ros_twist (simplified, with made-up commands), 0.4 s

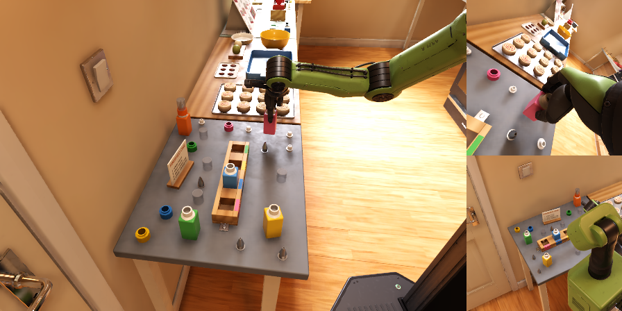R 436 -503 106, 0 2 -100, -24 -97 -2, 33, tips 14 20 124, 24 70 126, 6 68 125, -10 41 57. Base. Camera 633 327 657, -6 -75 -65, -99 10 -2

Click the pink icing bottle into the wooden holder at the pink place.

twist: {linear: {x: 0.075, y: 0.131, z: 0.076}, angular: {x: 0.15, y: 0.01, z: 0.62}}
gripper: {position: 0.019}
thumb: {thumb_x: 0.000, thumb_y: 0.000, thumb_z: 0.000}
index: {index_x: 0.000, index_y: 0.000, index_z: 0.000}
middle: {middle_x: 0.000, middle_y: 0.000, middle_z: 0.000}
ring: {ring_x: 0.000, ring_y: 0.003, ring_z: -0.003}
cmd_vel: {linear: {x: 0.000, y: 0.000}, angular: {z: 0.000}}
